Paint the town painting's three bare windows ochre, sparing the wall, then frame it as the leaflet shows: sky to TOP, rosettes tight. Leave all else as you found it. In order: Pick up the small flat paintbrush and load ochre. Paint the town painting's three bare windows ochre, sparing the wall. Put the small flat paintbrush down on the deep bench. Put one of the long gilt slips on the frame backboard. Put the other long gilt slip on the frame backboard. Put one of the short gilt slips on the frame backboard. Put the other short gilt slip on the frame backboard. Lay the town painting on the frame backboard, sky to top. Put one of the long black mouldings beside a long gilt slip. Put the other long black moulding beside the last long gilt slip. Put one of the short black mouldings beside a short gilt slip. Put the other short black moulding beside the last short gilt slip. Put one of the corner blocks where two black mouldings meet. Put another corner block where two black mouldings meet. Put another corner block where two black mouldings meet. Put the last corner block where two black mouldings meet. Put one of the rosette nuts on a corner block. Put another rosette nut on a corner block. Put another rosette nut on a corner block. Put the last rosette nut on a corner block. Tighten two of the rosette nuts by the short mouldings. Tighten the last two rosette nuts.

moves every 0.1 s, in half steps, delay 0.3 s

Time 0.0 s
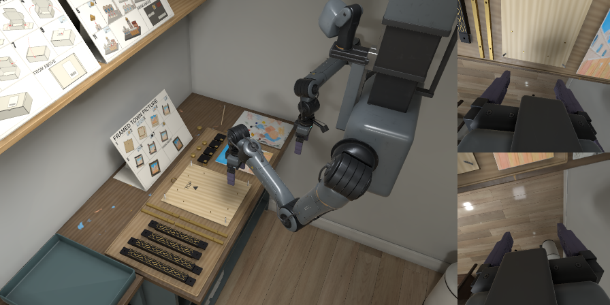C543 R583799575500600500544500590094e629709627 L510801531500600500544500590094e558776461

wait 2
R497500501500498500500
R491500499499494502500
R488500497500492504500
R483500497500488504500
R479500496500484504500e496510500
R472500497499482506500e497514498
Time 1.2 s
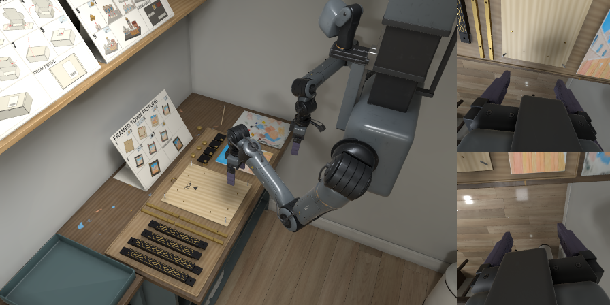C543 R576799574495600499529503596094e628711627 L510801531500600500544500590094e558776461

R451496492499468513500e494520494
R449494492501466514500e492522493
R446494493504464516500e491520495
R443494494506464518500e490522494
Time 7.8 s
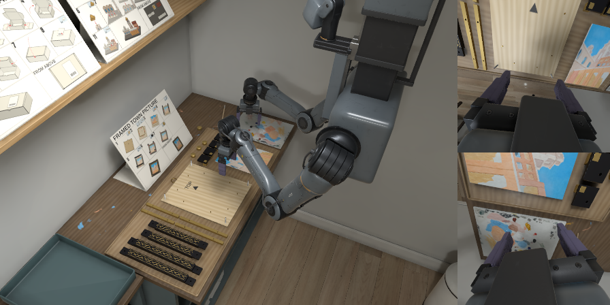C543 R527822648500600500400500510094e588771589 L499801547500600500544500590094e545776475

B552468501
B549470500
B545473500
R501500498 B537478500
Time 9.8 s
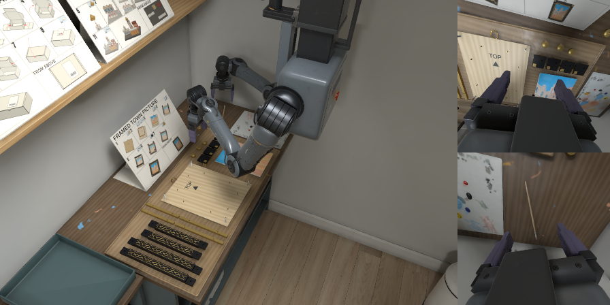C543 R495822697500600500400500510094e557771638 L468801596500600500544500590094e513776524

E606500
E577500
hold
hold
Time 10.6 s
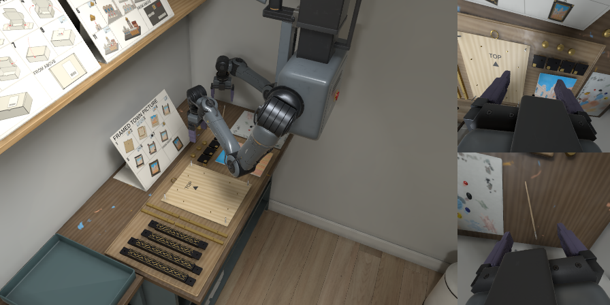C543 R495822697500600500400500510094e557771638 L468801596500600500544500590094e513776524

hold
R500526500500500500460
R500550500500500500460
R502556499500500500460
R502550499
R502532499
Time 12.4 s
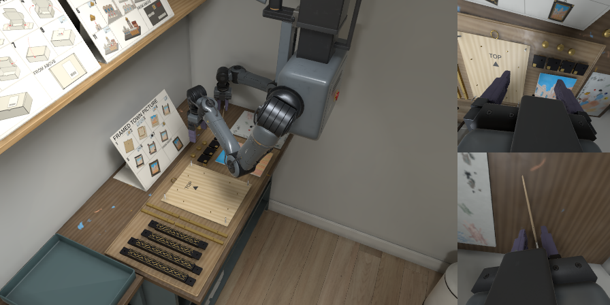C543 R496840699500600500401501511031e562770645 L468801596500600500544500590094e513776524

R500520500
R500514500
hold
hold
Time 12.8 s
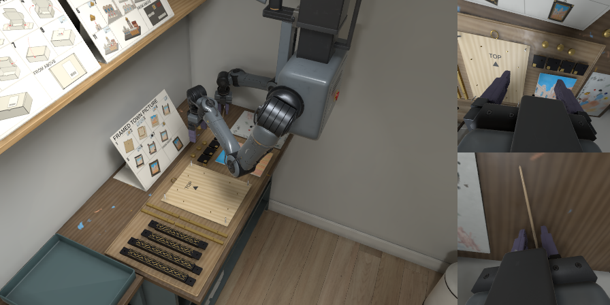C543 R497848700500600500401500511031e562768649 L468801596500600500544500590094e513776524

R500502500500502500470
hold
R500500500
hold
hold
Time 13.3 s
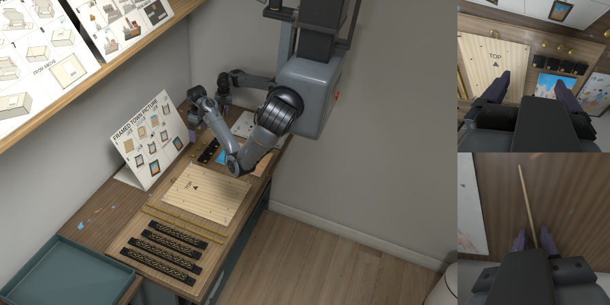C543 R497849700500600500401500511030e563768649 L468801596500600500544500590094e513776524

hold
hold
hold
hold
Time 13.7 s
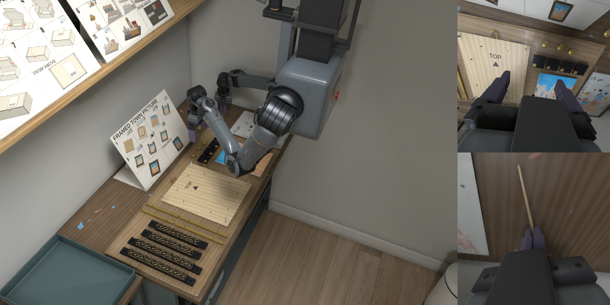C543 R497849700500600500401500511005e562768649 L467801596500600500544500590094e513776524

hold
Re502492514
Re500486525
Re500482525
R500482500 L496510491
R500454500 L490530478
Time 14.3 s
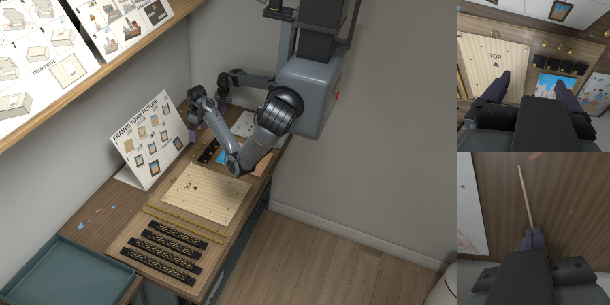C543 R497849700500600500401500511005e563766652 L468801596500600500544500590094e513776524

R502436493 L485550465
R507426488500500500500 L478562454
R511440485501510504500 L475570451
R512468484502524508500 L474570449
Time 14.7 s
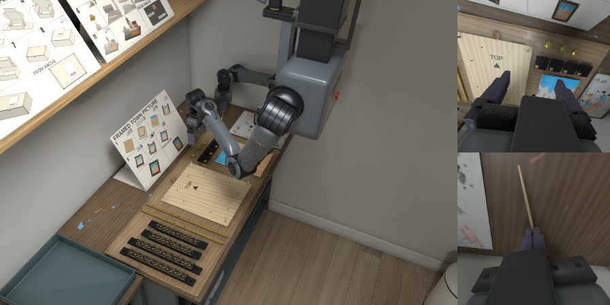C543 R497840700500600500401500511005e563767651 L465807592500600500544500590094e515778521

R516486481505532511500 L478562454
R519492477505534513500 L483550465
R520496472504532515500 L490530478
R518498473502532516500
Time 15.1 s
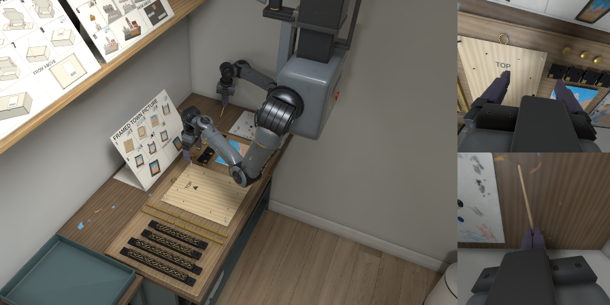C543 R499831697495600502403495523005e563771644 L461820582500600500544500590094e518780515

R518498475502534514500
R520496474500532515500
R520496472500532516500 L500500500
R520498472500532516500
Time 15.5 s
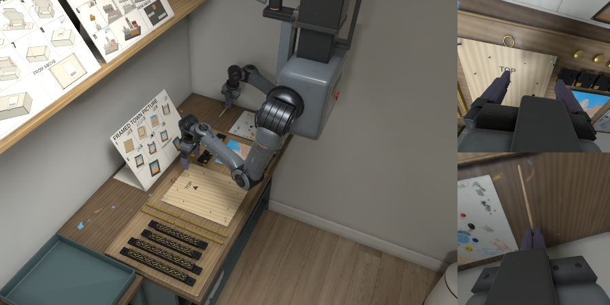C543 R504830691484598508415482550005e572779629 L459826578500600500544500590094e520781512

R520498472498532517500
R520496472497532519500
R520496472497530519500
R520496472496530518500
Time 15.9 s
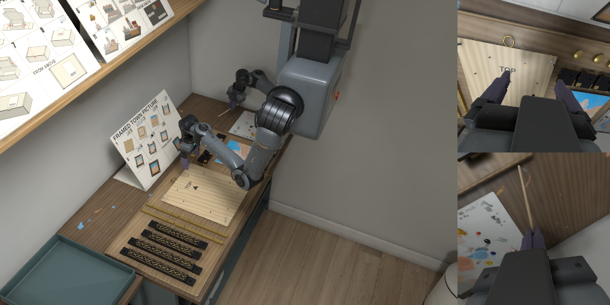C543 R508829685475596513430474567005e579782621 L459826578500600500544500590094e520781512

R520496472496530518500e557502466
R518496473495530520500e557500466
R520496474493530520500
R520496472493528520500
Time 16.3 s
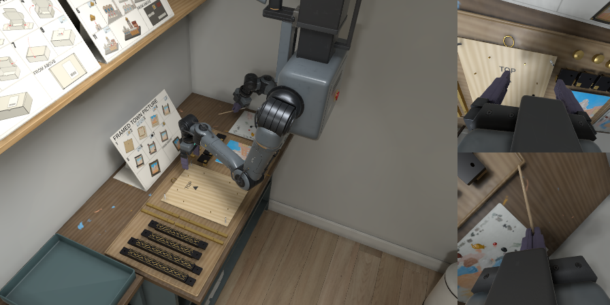C543 R512828679465592517453467582005e589784610 L459826578500600500544500590094e520781512

R520496472493528520500 L498500499
R520496472493528520500
R520496472491528521500
R522496472491528521500e532482450
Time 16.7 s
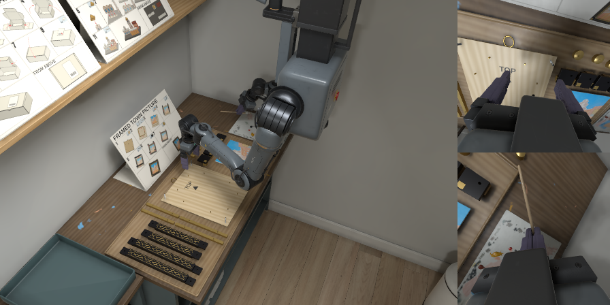C543 R517827673456587521478466592005e600783600 L459826578500600500544500590094e520781512

R520496474489528521500e552480468
R522496474489526521500e560478478
R520494472489524521500e563476479
R519494470488524524500e561474480
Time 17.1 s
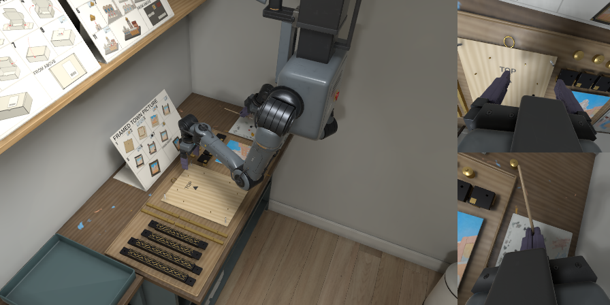C543 R521826667448581526504472596005e607780587 L459826578500600500544500590094e520781512

R520496472486524524500e549472473
R522496472486524524500e544470472
R520494472487522522500e538470471
R517494477489520520500e530474473
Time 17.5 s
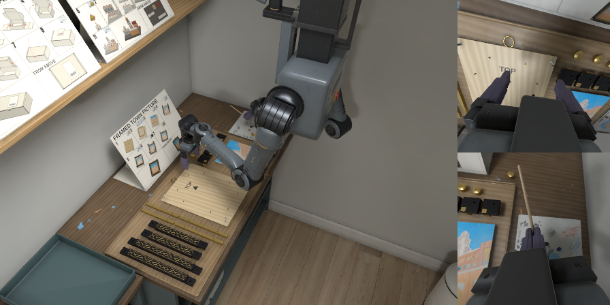C543 R526825661439574529526484595005e620775583 L459826578500600500544500590094e520781512

R512498484491514515500e521482484
hold
hold
hold
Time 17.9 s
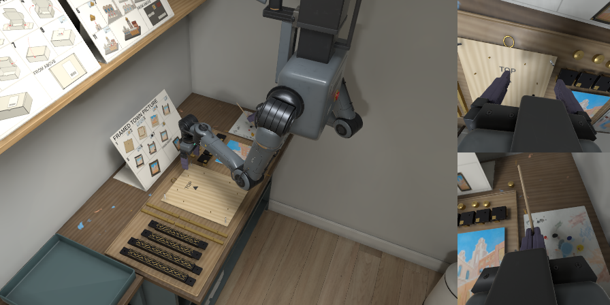C543 R530824655433567533543499590005e629768577 L459826578500600500544500590094e520781512

R496502501
R486512510
R472522520
R465524524
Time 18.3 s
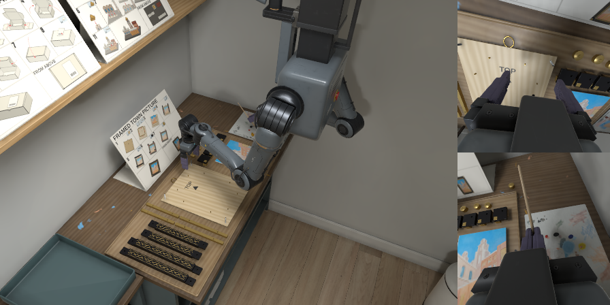C543 R530824655433566533544500590005e630768576 L459826578500600500544500590094e520781512

R466526521
R481522513
R493514506
R500510500
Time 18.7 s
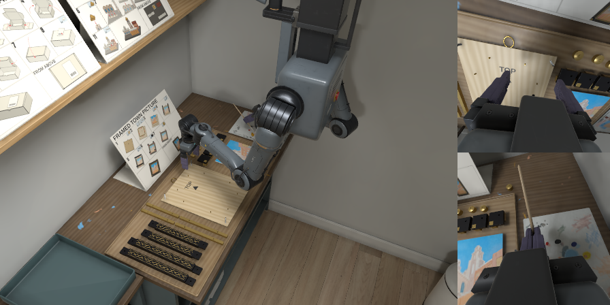C543 R524828659433566533544500590005e626772580 L459826578500600500544500590094e520781512

R502508499
hold
R502502499
R503502497
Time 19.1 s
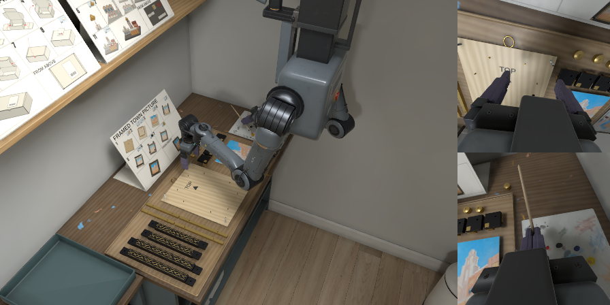C543 R523831660433566533544500590005e623774582 L459826578500600500544500590094e520781512

hold
hold
R504504499
hold
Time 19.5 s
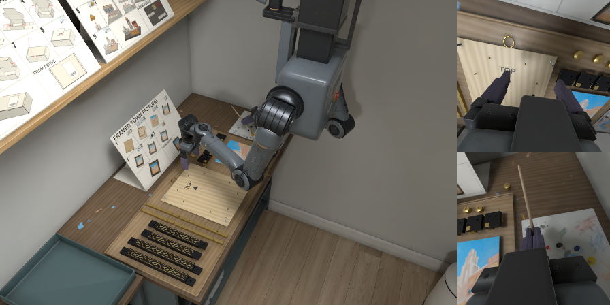C543 R523831660433566533544500590005e623773582 L459826578500600500544500590094e520781512

hold
R504478499
R504454493
R506450469
R509462440e538466465
R511480416e553454465
R515496409e550450462
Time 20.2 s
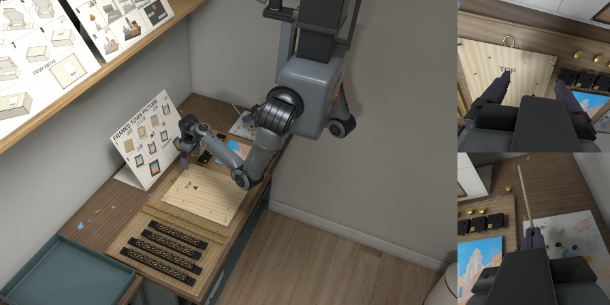C543 R523826659433566533544500590005e624773581 L459826578500600500544500590094e520781512

R514504405e547450467
R514504403e545450476
R514504405e540452477
R514504405e535458485
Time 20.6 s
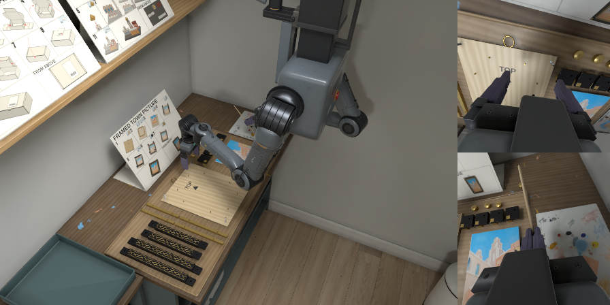C543 R526821643433566533544500590005e634763573 L459826578500600500544500590094e520781512

R513504406e534464495
R514504410e528468495
R513504424e520476497
R510504442e516486506
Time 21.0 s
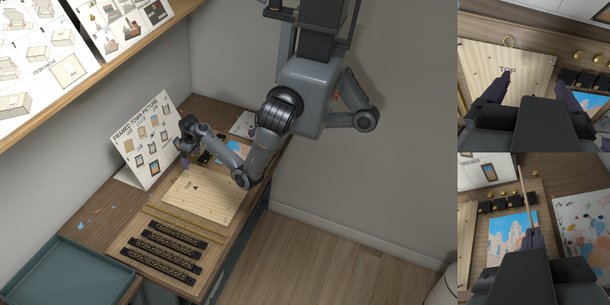C543 R530822621433566533544500590005e643753568 L459826578500600500544500590094e520781512

R505502470e508496508
R500500492e502500501
hold
hold
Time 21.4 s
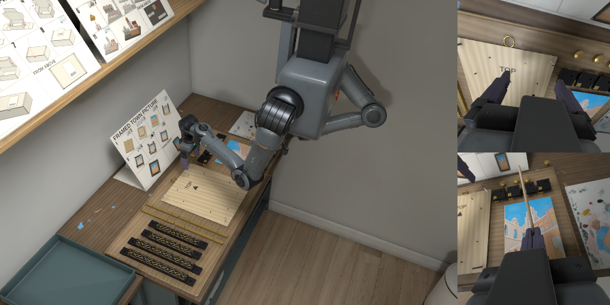C543 R533823603433566533544500590005e649747568 L459826578500600500544500590094e520781512

R477510500
R454520500
R446522498499500502500
R452520498e463540510
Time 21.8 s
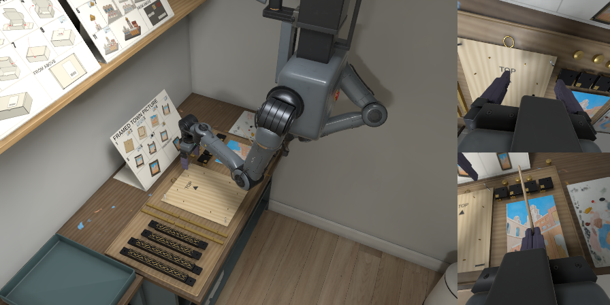C543 R532823603433566533544500590005e647749568 L459826578500600500544500590094e520781512

R473514501e480530520
R492508500e497516519
R502506499e501508512
R502506499e500504506
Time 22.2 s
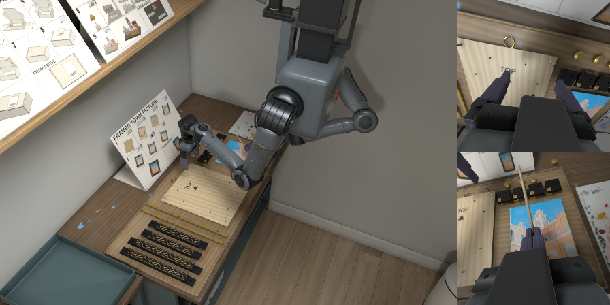C543 R522828603432566533544501590005e640756568 L459826578500600500544500590094e520781512

R504504499e501500502
R505502497e504496499
Re502496499
hold
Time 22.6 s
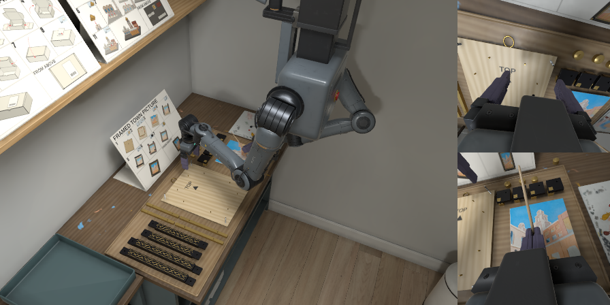C543 R521829603432566533544501590005e640758571 L459826578500600500544500590094e520781512

R504502499
hold
hold
R502498499
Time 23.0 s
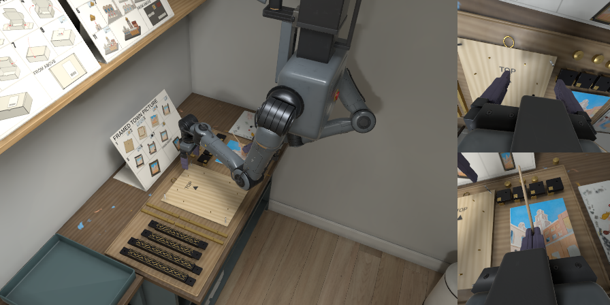C543 R522829602432565533544501590005e640757571 L459826578500600500544500590094e520781512

R500494500
R497492505
R494498510
R496502509
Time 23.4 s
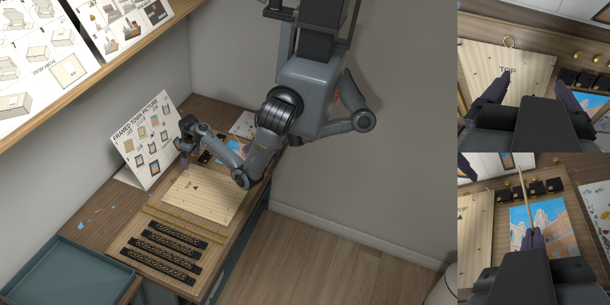C543 R522829602432566533544501590005e640757571 L459826578500600500544500590094e520781512

R499504502
R500506500
R500506500
R504504499
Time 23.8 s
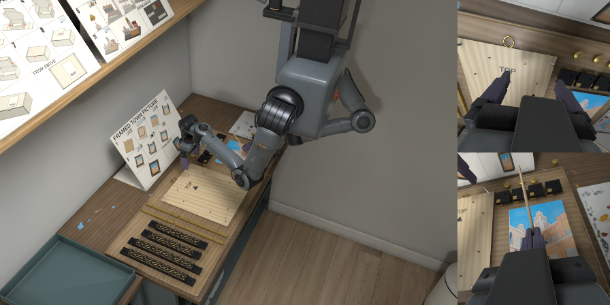C543 R521828604432566533544501590005e640758572 L459826578500600500544500590094e520781512

R509502496
R513504493
R513504493
R511504495
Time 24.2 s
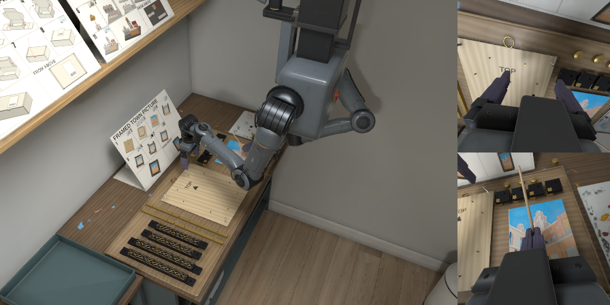C543 R521829604432565533544501590005e640758572 L459826578500600500544500590094e520781512

R511502495
R509498496
R504494499
R490494509
